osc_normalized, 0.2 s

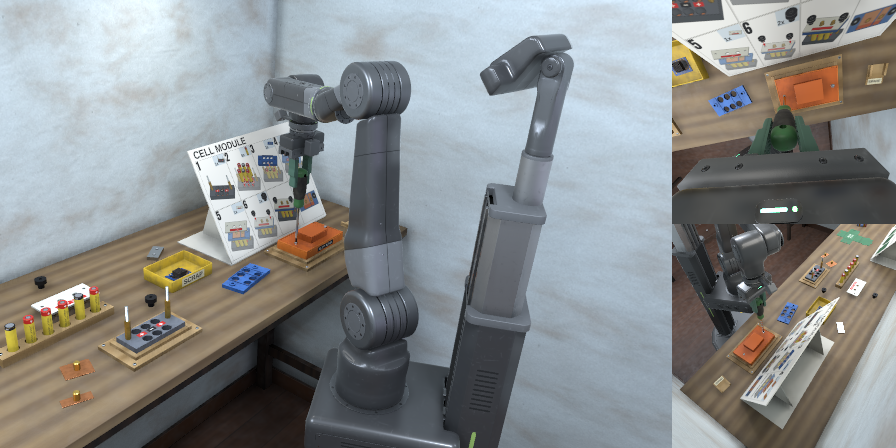R 314 -373 1034, 1 0 -100, -53 -85 -1, 31. Base. Camera 15 1059 1587, 12 -90 -41, -98 -17 8

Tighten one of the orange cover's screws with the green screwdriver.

[-0.002, 0.002, 0.000, 0.000, 0.000, 0.000, 0.61, 0.000, 0.000, 0.000]
